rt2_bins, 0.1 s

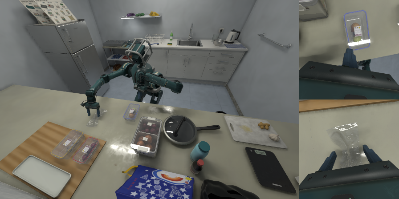R 685 -54 899, 38 20 -90, 47 -88 1, 83. L 363 242 1026, 31 1 -95, 1 -100 0, 0. Base. Camera 830 733 1640, -56 -45 -69, -60 80 -4

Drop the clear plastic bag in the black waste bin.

0 129 128 123 128 128 129 58 128 128 128 128 128 128 253 128 128 128
